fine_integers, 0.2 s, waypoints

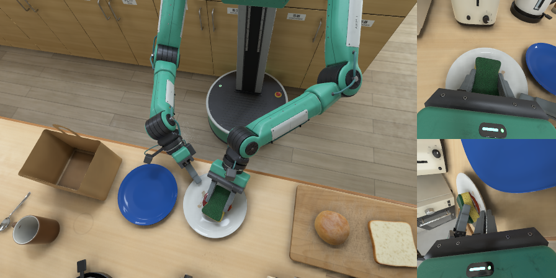R 780 -54 23, 51 61 -60, -38 -47 -80, 4. L 839 31 39, 75 -21 -63, -26 -97 0, 49. Camera 949 99 771, -38 -18 -91, -25 96 -9
77954,-5378,2287,-21162,7569,-3838,375,83911,3078,3855,27083,-3590,12974,4940

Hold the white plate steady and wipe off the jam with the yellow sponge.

77889,-5428,2318,-21268,7610,-3820,15,84598,3296,3830,27083,-3603,12973,4800
